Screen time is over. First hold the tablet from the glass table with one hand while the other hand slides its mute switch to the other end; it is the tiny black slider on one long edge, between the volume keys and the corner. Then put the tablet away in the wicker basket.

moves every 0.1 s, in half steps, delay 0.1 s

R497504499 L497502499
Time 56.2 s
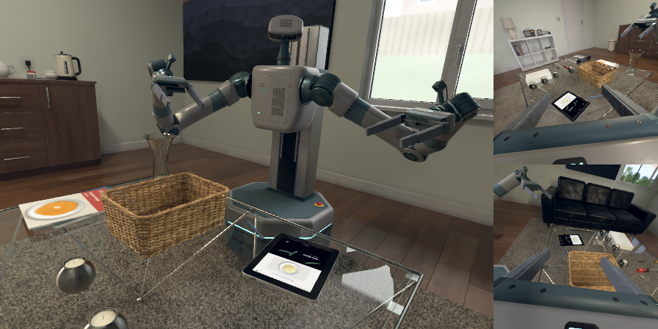C516 R446523518556546431424495435128e404560617 L596533452409533475473496596128e673555539

R497500499 L497498499
R494492496e498480496 L494490496e500482496
R493478494e498466496 L493474494e500468496
R494460496e498450496 L493458494e500452496
R497446499e495440494 L497444497e502444495
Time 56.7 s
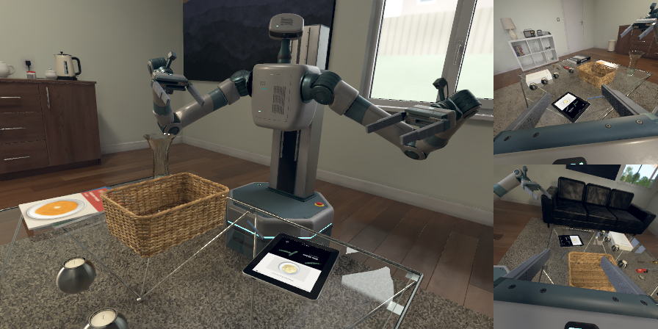C516 R446520518556546431424495435128e404558617 L596530452409533476473496596128e673553539

R499440503e494436492 L499440503e503442497
R502442504e495438494 L502442505e502444499
R502448505e497442499 L503448507e501446502
R502448504e497442499 L502446504e500444500
R501450502e497442499 L501446502e502444499
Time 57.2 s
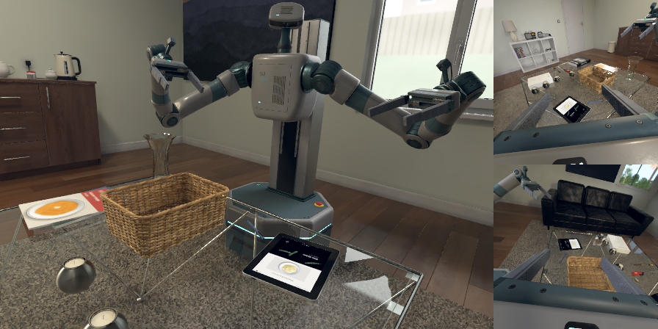C516 R446508518556546431424495435128e403546616 L596517452409533475473496596128e673542539

R498454501e499444498 L498450501e501446497
R497452499e498444496 L497452499e501446497
R497454499e498444496 L497452497e501446497
R497452499e498444496 L497450497e501446497
R497454499e498444496 L497450499e501446497
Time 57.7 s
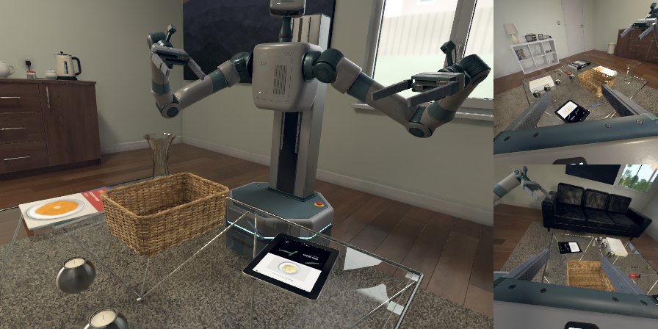C516 R447496519556546431424495435128e404534617 L596506452409533475473496596128e673530539

R496454500e499446498 L498454501e500448500
R497458499e500446500 L498456501e500448500
R497466499e502452504 L497466499e499452503
R497478499e501466502 L497476499e499466503
hold
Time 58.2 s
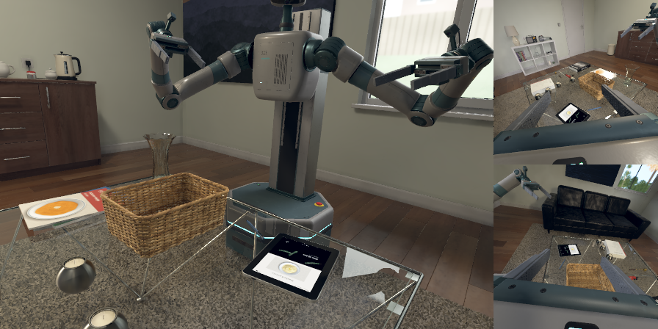C516 R446487518556546431424495435128e404524617 L596496452409533475473496596128e673520539

hold
hold
hold
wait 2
L490510498496504495500
L485522496490508491500
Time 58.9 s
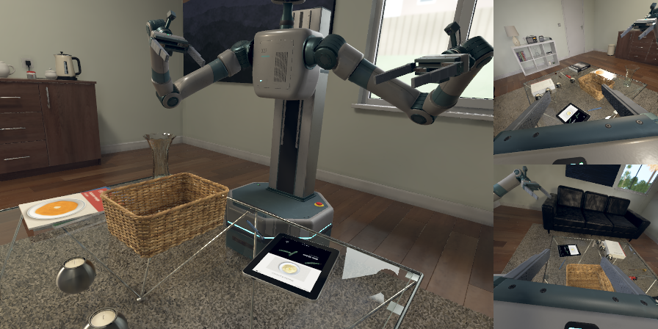C516 R446486518556546431424495435128e404522617 L596495452409533475473496596128e673518539

L476536491480516485500
L471546489474520481500
L466552487472524477500
L466556487472524475500
L465556485470524476500
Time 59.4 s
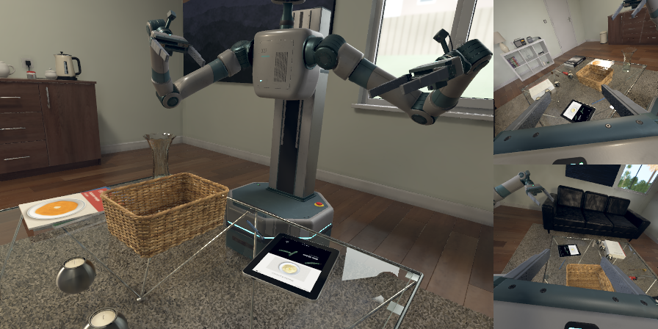C516 R446486518556546431424495435128e404522617 L591504450410540482486514598128e671517535

L467556484470524476500
L467556484470524476500
L467556484469524474500
L465556485469524474500
L465556485470524476500
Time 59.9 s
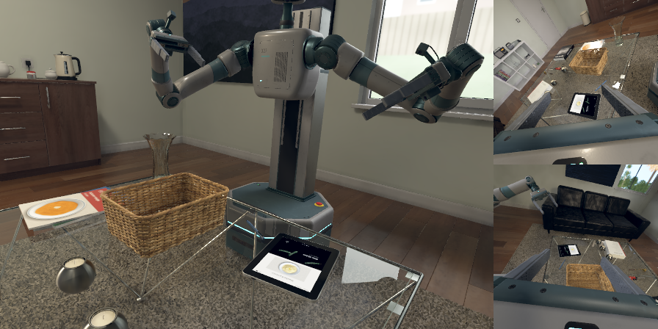C516 R446486518556546431424495435128e404522617 L584516447416552487508537593128e670515528

L467556484470524476500
L469556483470522476500
L468556482470522476500
L466556482470524476500
L468556482470524476500
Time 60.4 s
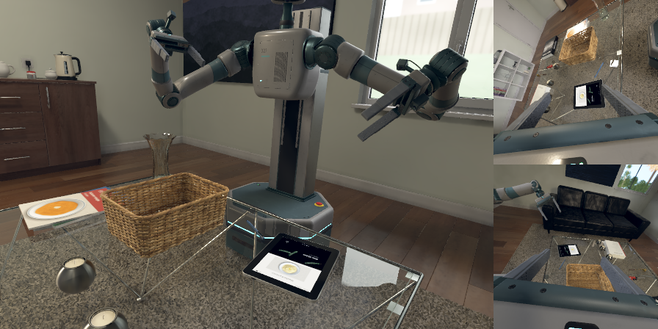C516 R446486518556546431424495435128e404522617 L577527443424564488532553579128e668512522

L468554482470524476500e497470469
L468554482468524477500e497466469
L468554482468524477500e495468469
L468556482470524476500
L468554482470524476500
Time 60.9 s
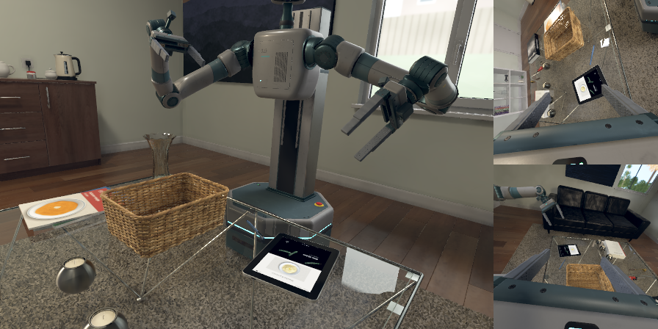C516 R446486518556546431424495435128e404522617 L570539439433573485555561557128e667506515

L468554482469524474500
L468554482470524476500
L469554479470522476500
L469554479470522476500
L469552479468524477500
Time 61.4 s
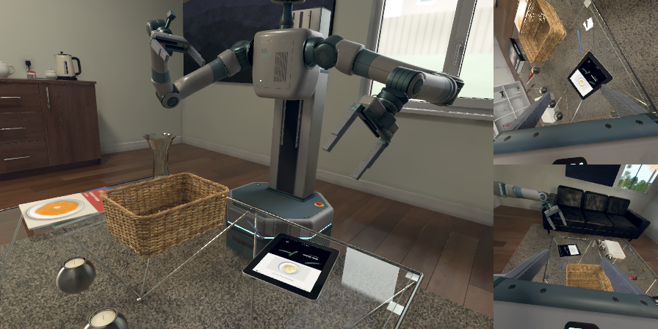C516 R446486518556546431424495435128e404522617 L564551435444580479574560531128e664499507

L469552479468524477500
L469552479468524477500
L469552479470524476500
L467552480470524476500
L467552480470524476500
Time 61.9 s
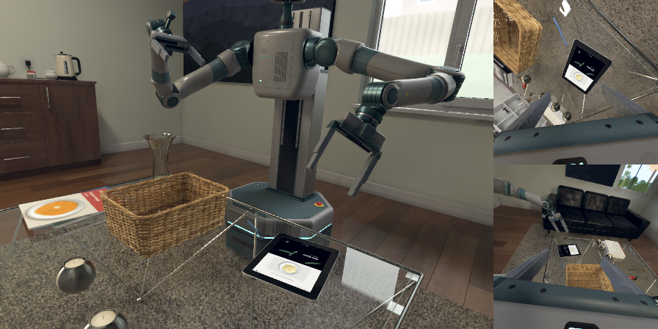C516 R446486518556546431424495435128e404522617 L557562430454583469587549503128e658495499

L464556479470524476500
L463560477468524477500
L461570476468524477500
L458578475468524477500
L453588473470524476500
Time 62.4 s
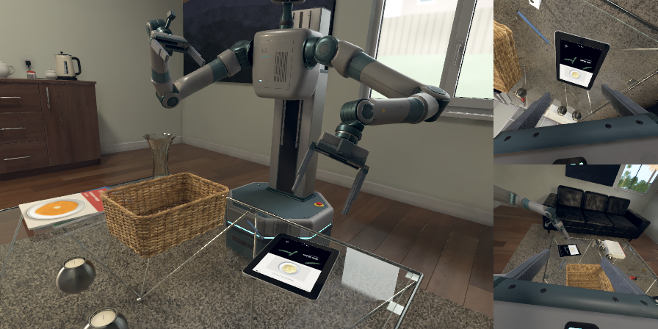C516 R446486518556546431424495435128e404522617 L550575426462582458592531477128e649511497

L450596472470524476500
L448604471470522476500
L449606470471522478500
L456590476475518483500
L468570482481514487500
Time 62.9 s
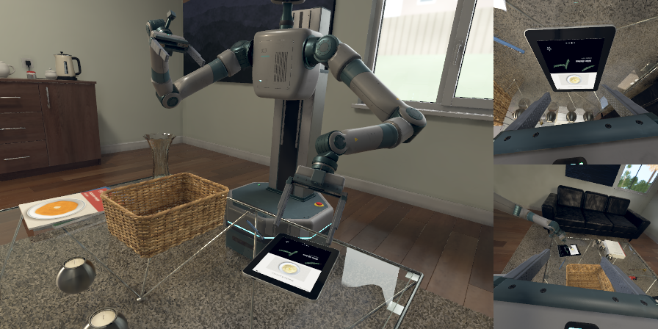C516 R446486518556546431424495435128e404522617 L539595419467578447590508456128e634529498

L480542489488508492500
L491524495494504496500
hold
hold
hold
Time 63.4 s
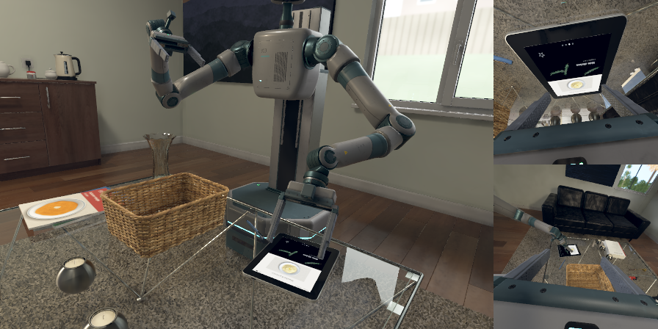C516 R446486518556546431424495435128e404522617 L536603417468575443587500451128e628536500

hold
hold
hold
L498504501
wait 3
L499512498
L498522496499500498500
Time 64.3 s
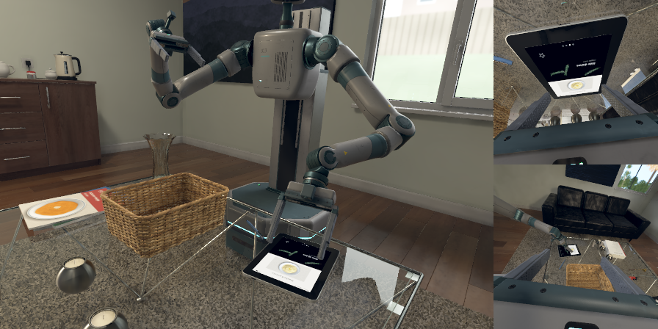C516 R446486518556546431424495435128e404522617 L536603417468575443587500451128e627536500

L498534495
L498538495
L498538495
L498534496
L501524497
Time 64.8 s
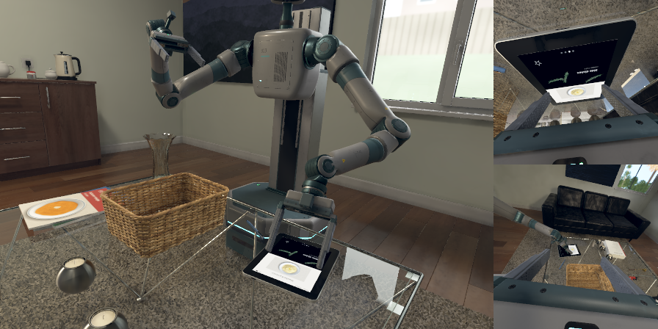C516 R446486518556546431424495435128e404522617 L535610416468576443587500451128e625539501

L504514505
L517514519
L529514535e537488510
L548514559503500497500e560482521
L561514578505500496500
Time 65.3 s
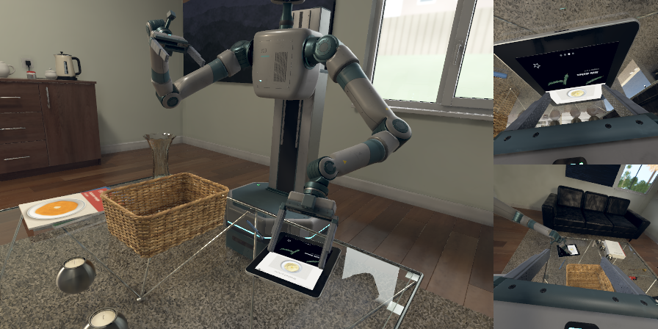C516 R446486518556546431424495435128e404522617 L538610419468575442587500452128e627539503

L571514591
L575514596505500496500
L576514597
R499506498 L574514592506502495500
R500512491503506497500 L561514578
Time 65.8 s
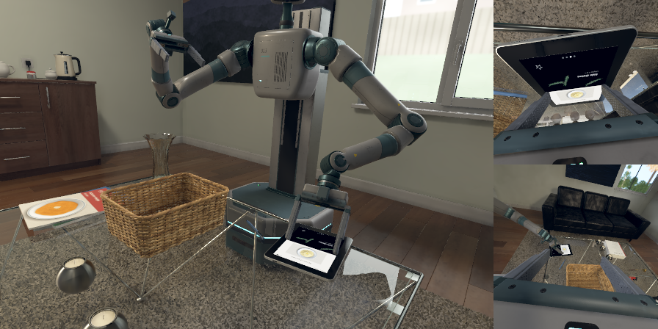C516 R446486519556546431424495435128e404522617 L553610438468576443587500452128e644534511

R503520481506514495493 L549514561
R506532469512524492500 L531514541e529478511
R510542458515530489495 L521510528
R511550451517536488500 L516494521496502491500
R510552449518538487495 L517476523486508484494
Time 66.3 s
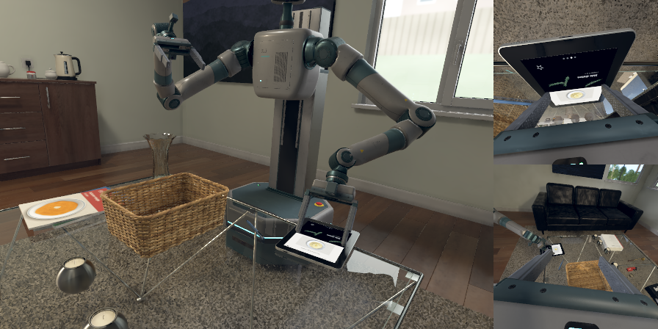C516 R448491513549548427416503446117e406524616 L561610448468576444587500451128e654529517

R511552451518538487500 L522464530475514478500
R512550453518538487496 L525460537470516476492
R512552453518540487500 L529472546467518475500
R512552453518540487495 L531480550464518474492
R510552454518540487500 L532486552463518475500
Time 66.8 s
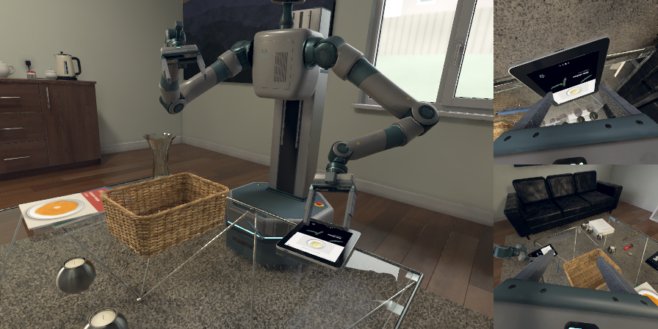C516 R451501503532555423405518474103e411528609 L566604456473569433580477444106e659527522

R510554454518538487496 L530488552463518475492e525504552
R511552456518538487500 L530488552463518475500
R511554456518538487495 L528488553464518474492
R511554456518538487500 L531488554464518474500
R511554456517540488496e555510443 L530488552464518474492
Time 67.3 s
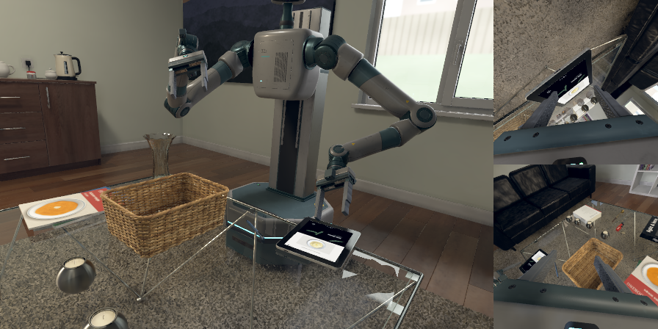C516 R454512493515564424404529505094e419531599 L573600467475554420564448444090e664528533

R514554457518538487500e555508443 L531488554464518474500
R514552457518538487495e543494444 L528488553464518474493
R514554457518538487500e526480449 L528490553463518475500
R514552457518540487496e516470451 L525492550463520477494
R513552459518540487500e513464450 L520502544463520477500
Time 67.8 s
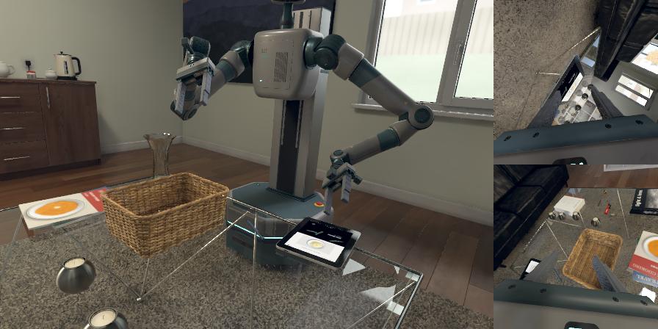C516 R457523483501573432413535536081e429532588 L580597479472537411545423454069e668527545

R514552459518538487495e515462450 L514512531464518474494
R513552459518538487500e517460449 L506530519464518474500
R514554459518538487495e520458447 L501540508464518474496
R515554460518538487500e525458447 L497548503465518476500
R515552460518538487496e528456446 L494552501464518474496
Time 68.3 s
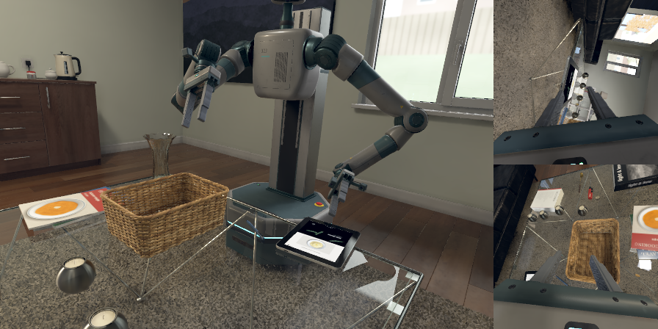C516 R460534474490582444431535564071e433525578 L582602484464518408524407472059e667531551

R515552460518538486500e531454447 L493552499464518474500
R514548463517536488500e532454449 L493554499467520475497
R513542470513530490500e527460457 L493548499471516478500
R510530478510522493500e520466467 L496540500477514482500
R505518487506514495500e509474481 L496526502485508487500
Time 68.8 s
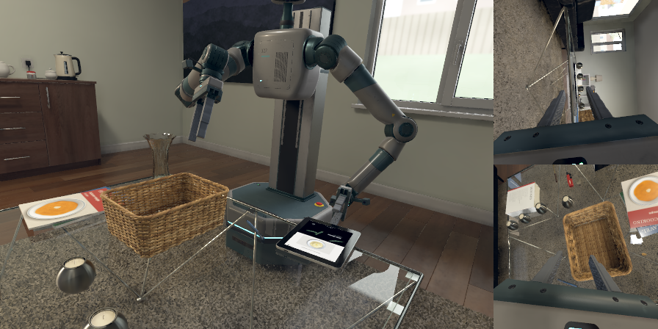C516 R464544466484589458454531583067e439516567 L581612484454502411504400495052e659541552

R503510492503506497497e499476487 L500514500492504492500
R498506496499502498497 L498508501
R497504499500500500497
hold
hold
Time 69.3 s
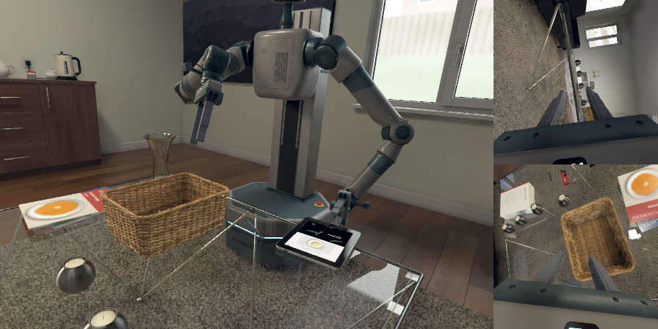C516 R465546465484590461458530586064e440512564 L581615484452500413500400501052e657544552

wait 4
R497504499
R496506500
R496508500
hold
hold
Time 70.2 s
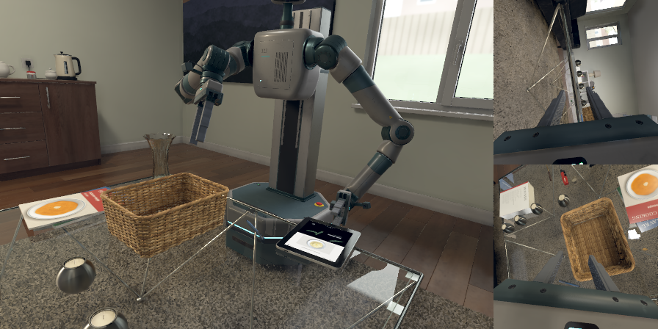C516 R464546465484591461458530586064e440512564 L581615484452500412500400500052e657544552

hold
L495502483500502500497
L487502466500504500494
L481502447500506500500
L479502439500506500496
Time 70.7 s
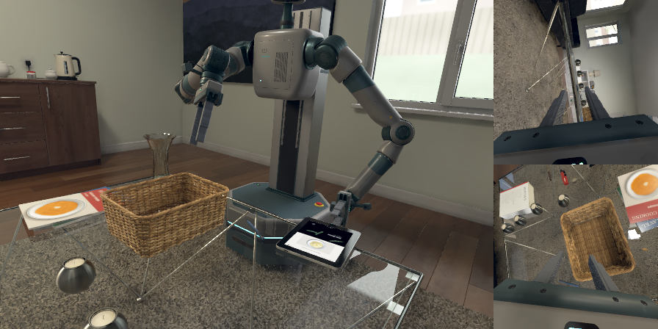C516 R464546465484591461458530586064e440512564 L579614481450500413500400500046e656544551

L477502434500506500500
L476500432502506499500
L477502438
L482502449501504497500
L488502468
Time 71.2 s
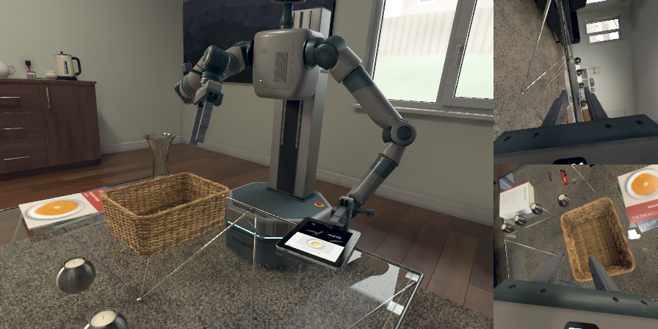C516 R464546465484591461458530586064e440512564 L575614467447500415500400500042e653544542

L495502485500502500497
hold
L498502501500500500461
L498502501
hold
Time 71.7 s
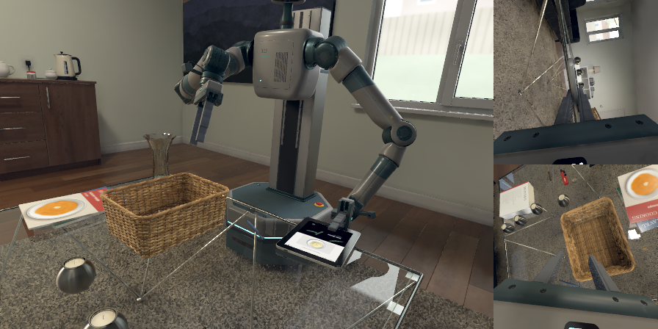C516 R464546465484590461458530586064e440512564 L574614464446500416500400500013e652544540

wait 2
L498496501
L498484501
L497466497
L494452492
L492448486
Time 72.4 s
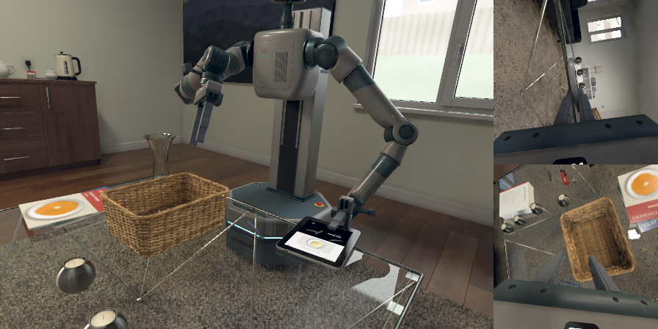C516 R464546465484591461458530586064e440512564 L574613464446503416498400498013e654542539

L489456485
L490470487
hold
L497494497
hold
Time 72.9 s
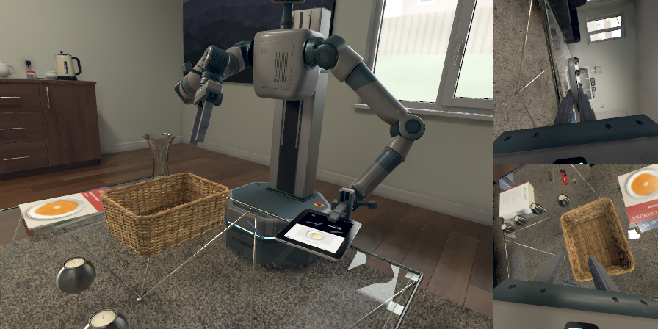C516 R464546465484591461458530586064e440512564 L572605462446502416498400498013e657538537

L499496498495500504500
hold
L500498500494500505500
hold
hold
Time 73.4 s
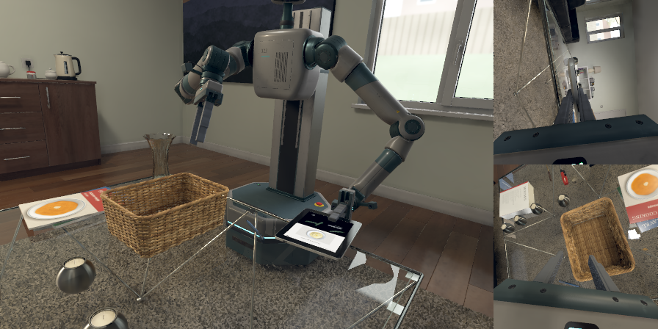C516 R464546465484591461458530586064e440512564 L572605462446501416499400499013e657538537

hold
hold
hold
L497496499
L496496500
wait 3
L489480505
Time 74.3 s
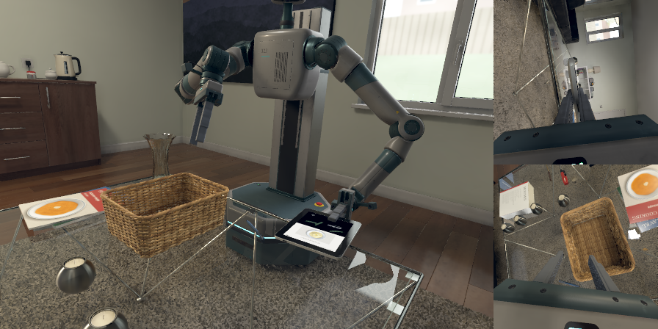C516 R464546465484591461458530586064e440512564 L572604462446501416499400500013e657538537

L477462512495498504500
L460438522495494504500
L447422533495494504500
L433414536495494502500
L424414540495494502500
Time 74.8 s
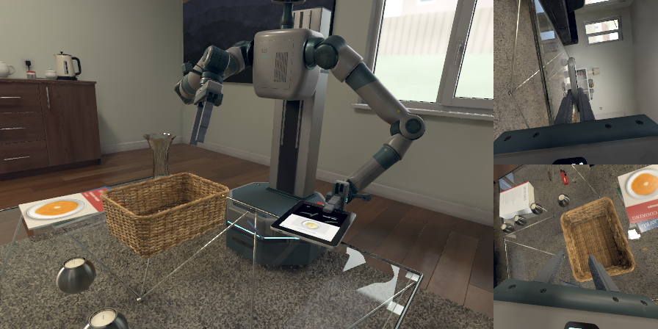C516 R464546465484591461458530586064e440512564 L567596465449501414500400499013e659537539

L415420540494494505500e486524524
L411428542494494505500e472538526
L405436542494494505500e458550528
L399446543495494502500
L394454543495494502500
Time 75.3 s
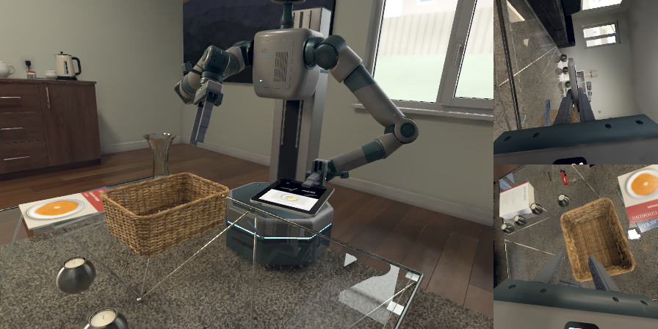C516 R464546465484591461458530586064e440512564 L549580473454500411500400500013e655543545

R497504499 L392462542495494504500
R492512497e491490500 L390470542495494504500
R486524493e485484500 L390476542497494503500e401572538
R476542486e486488502 L387480541e395566534
R472554482499500498500 L384486540495496502500e390558534
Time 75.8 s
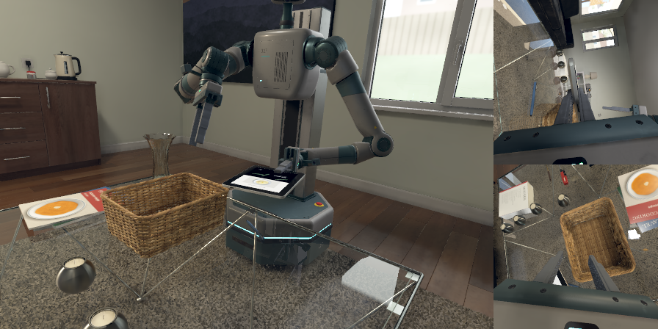C516 R463548465484591461458530586064e439511564 L527573483459500409500400500013e637559555

R469562479 L386490540495496502500e385554536
R469562479 L392492537495496502500e386546533
R472554482 L407496533497498503500e405534527
R481540487 L430496525497498503500e429522518
R488526492 L459498516e457512511
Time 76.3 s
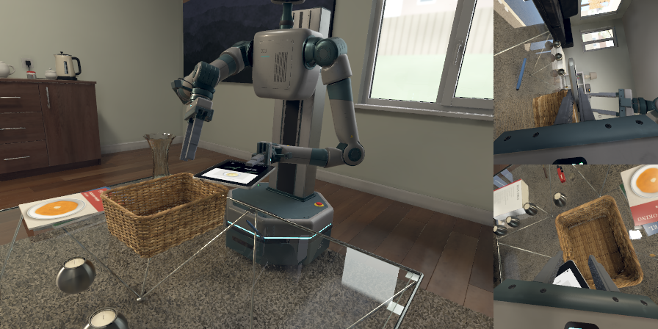C516 R457559460484591461458530586064e439513565 L503571491462500407500400500013e613571563

L479496507e477506503
R497506499 L493498503e493502499
Le498500496
L498498501
hold
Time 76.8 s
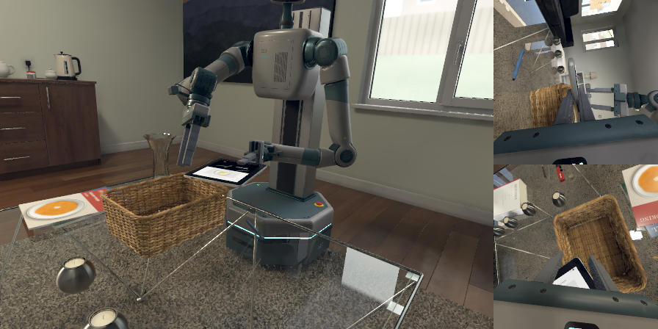C516 R456562459484591460458530586064e440514565 L498571493463500407500400499013e607572564

L498498501494500501500
hold
hold
L500498500496500502500
hold
hold
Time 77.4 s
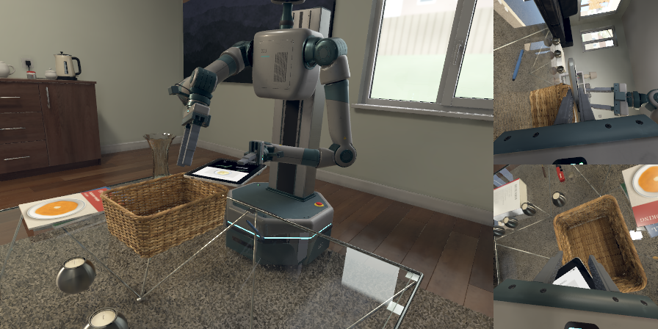C516 R456562459484590460458530586064e440514565 L498571493463500407500400500013e607572564

hold
hold
hold
R500502500
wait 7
R495518494
R491534484
R497540479
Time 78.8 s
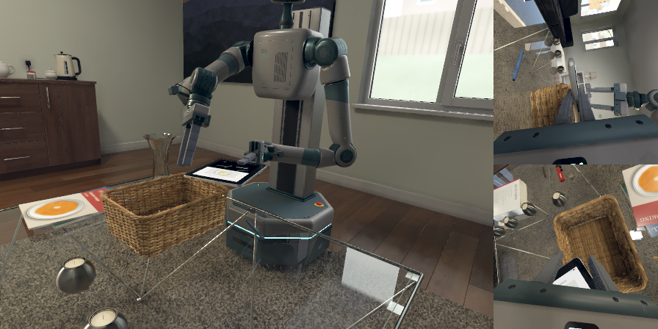C516 R456563459484590460458530586064e440514565 L498571493463500407500400500013e607572564

R508530479500500500500
R513516485
R514508492
R508502494
R506502493
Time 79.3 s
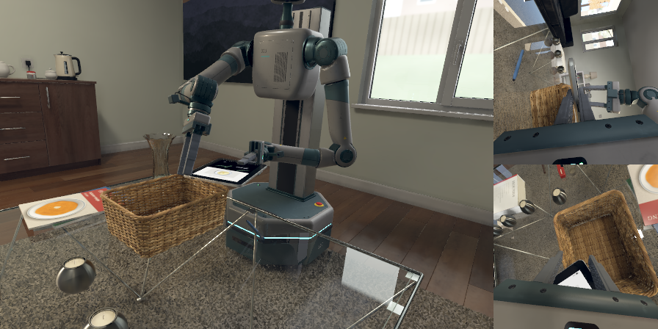C516 R457568455484591461458530586064e444514563 L498571493463500407500400500013e607572564

R502502490
R502502490
R500500489
R498500490
R489500496 L496498502
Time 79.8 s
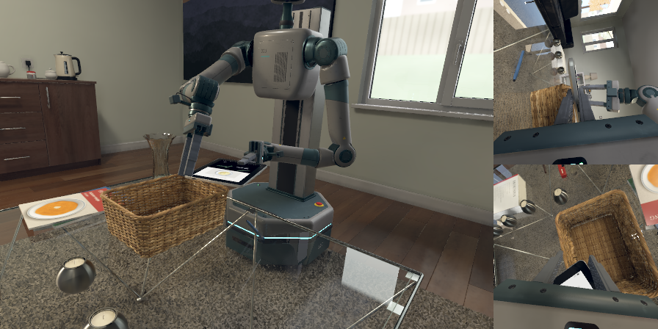C516 R458568453484591461458530586064e446513561 L498571493464500407500400500013e606573565

R483500505
R477490521
R474478536
R480470538
R488470532
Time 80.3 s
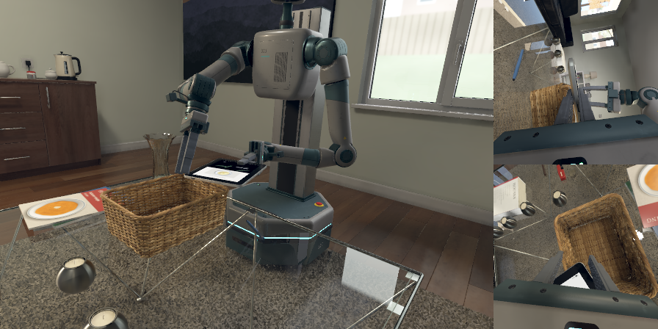C516 R455566455484590460458530586064e443513563 L498571493462500407500400500013e607572564

R496480519
hold
hold
hold
R498502501
hold
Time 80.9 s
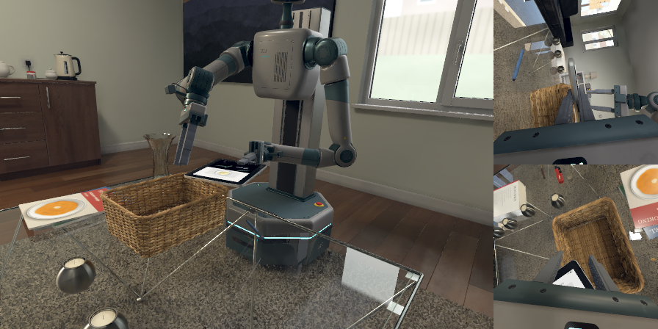C516 R453562460484591461458530586064e438513566 L498571493463500407500400500013e607572564

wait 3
R502512495
R504524489
R508534483500498500500
R513536479
R515528480500498500500
R519518483
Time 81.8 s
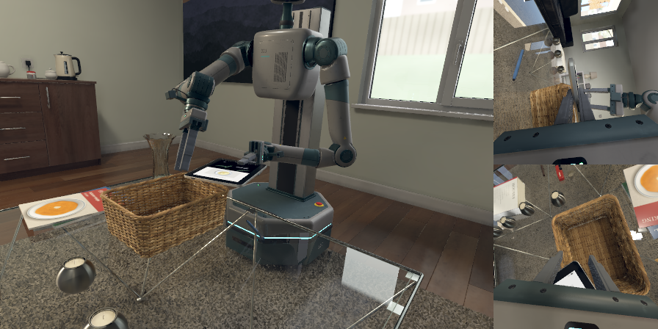C516 R455566457485591461457530585064e441514565 L498571493463500407500400500013e607572564

R515508489
R515502493
R506502495
R505502496
R501502493
